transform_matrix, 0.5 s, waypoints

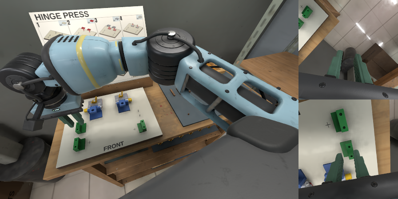R 499 111 70, 0 0 -100, 15 99 0, 23. L 401 308 244, 0 0 -100, -42 91 0, 25. Base. Head -26 48. Camera 197 -34 423, 60 -29 -74, -44 -90 0
right matrix: -0.988 0.153 0.000 0.499 0.153 0.988 -0.001 0.111 -0.001 -0.001 -1.000 0.070; gripper: 0.023
left matrix: -0.907 -0.421 0.000 0.401 -0.421 0.907 0.004 0.308 -0.002 0.004 -1.000 0.244; gripper: 0.025
base: 0.000 0.000 0.000
head: -0.455 0.838

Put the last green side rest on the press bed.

right matrix: -0.812 0.584 0.002 0.495 0.584 0.812 -0.005 -0.076 -0.005 -0.003 -1.000 0.099
left matrix: -0.907 -0.421 0.000 0.401 -0.421 0.907 0.005 0.308 -0.002 0.004 -1.000 0.244
head: -0.452 0.838
